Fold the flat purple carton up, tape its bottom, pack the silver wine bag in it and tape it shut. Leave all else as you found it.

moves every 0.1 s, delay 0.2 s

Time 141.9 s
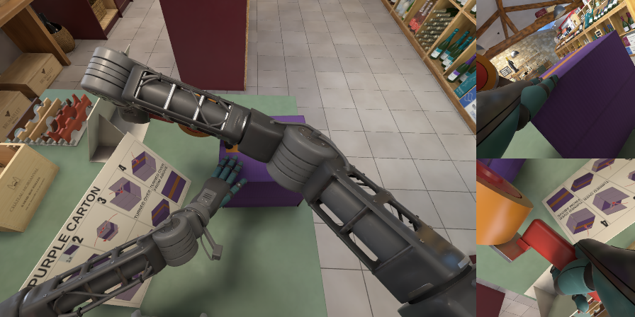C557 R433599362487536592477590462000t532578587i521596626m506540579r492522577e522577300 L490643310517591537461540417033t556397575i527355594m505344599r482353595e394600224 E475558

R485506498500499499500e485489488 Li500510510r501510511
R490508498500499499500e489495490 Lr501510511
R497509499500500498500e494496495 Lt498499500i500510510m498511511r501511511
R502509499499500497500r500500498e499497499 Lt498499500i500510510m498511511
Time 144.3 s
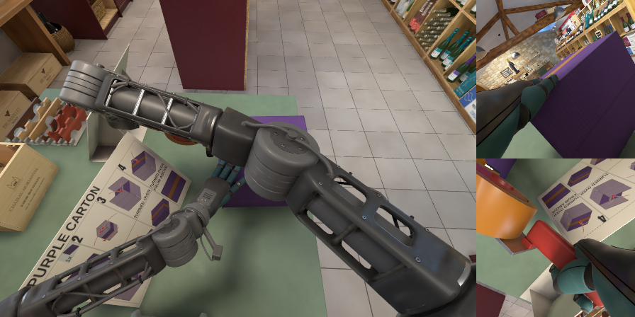C557 R426605362489536593482591462000t533577587i521598625m506540579r493521570e515572295 L490642310517591537461541418029t555396574i527357597m504347602r482356598e394599225 E475558

R502500498
R505500498
R506500499e509497507 Lr500508508
R506500498e509495507 Li499508508e502496506
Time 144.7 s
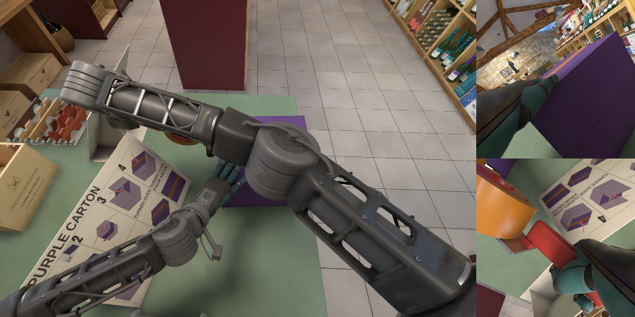C557 R427605362489536593482591462000t533577587i521598625m506540579r493521570e516572296 L490642310517591537461541418029t555396574i527357597m504347602r482356598e394599225 E475558

R507499499499500497500e508494507
R506500498e507493506 Lr501507508
R506502499e507498506
R505499498e506497505 Lr501507507
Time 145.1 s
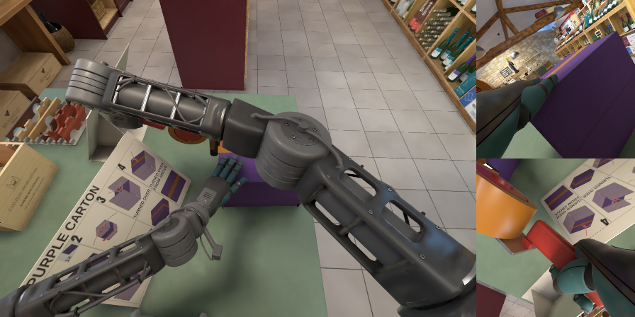C557 R429604362488536593482591463000t533577587i521598625m506540579r493521570e519569299 L490641310517591537461541418029t555396574i527357598m504347602r482356598e394598225 E475558

R505500498e507495505 Li499507507m498511511r501507507
R505502498e508495505
R506500499e507495504
R507500499 Li499507507r500507506
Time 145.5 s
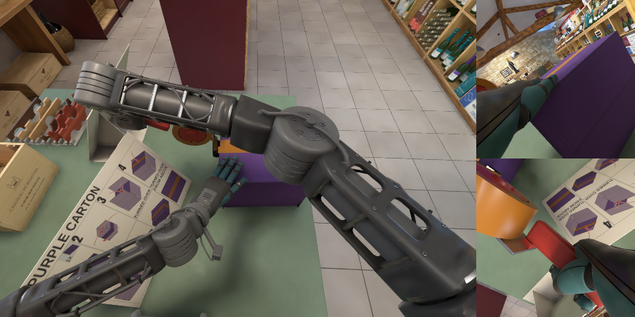C557 R431605362488536593481591463000t533577587i521598625m506540579r493521569e524569302 L490642310517591537461541418029t555396574i527357597m504347602r483356598e394599225 E475558

R507500499 Li499507507m498511511
R500500499499500498500 L500500499500500500500r500506506
Lr500507507
Lm498510509r501506506
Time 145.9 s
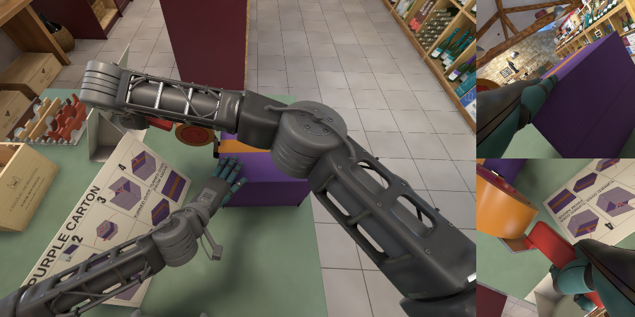C557 R433604362489536593481591463000t533577587i520598625m506540579r493520569e526568303 L490642310517591538461541418029t555396574i527357598m504347603r482357598e394599225 E475558

Li500502502m499509508r501503503
Li500501502m499508507r501502502
L499506499i500500501m499507506
R501500499499500497500 Li500501501m499506505r500500501
